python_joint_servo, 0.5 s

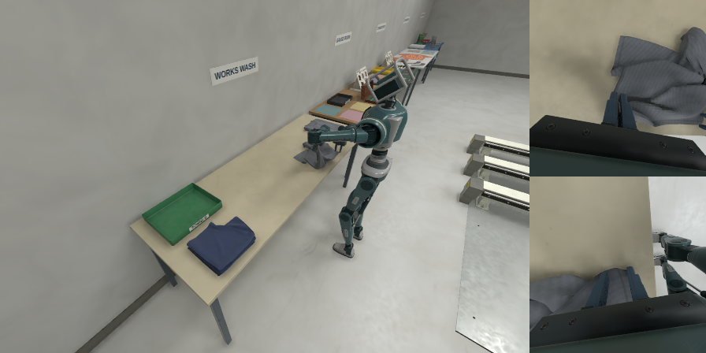R joints 18 47 -49 109 -135 85 -43, 345 -241 18, -1 0 -100, -100 1 1, 32. L joints 84 35 -106 116 -123 71 -100, 437 95 168, 34 -5 -94, -16 -99 0, 4. Torso joints 501. Base. Camera -185 1534 1110, 48 -61 -62, -80 -61 -2
right.servo_j([0.317, 0.827, -0.856, 1.898, -2.364, 1.477, -0.750])
right.gripper.move(0.032)
left.servo_j([1.472, 0.607, -1.845, 2.022, -2.153, 1.238, -1.740])
left.gripper.move(0.004)
torso.move(0.501)
base.move(0.000, 0.000, 0.000)

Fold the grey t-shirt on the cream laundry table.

right.servo_j([0.311, 0.819, -0.864, 1.878, -2.375, 1.458, -0.755])
right.gripper.move(0.025)
left.servo_j([1.472, 0.606, -1.844, 2.020, -2.151, 1.238, -1.742])
left.gripper.move(0.006)
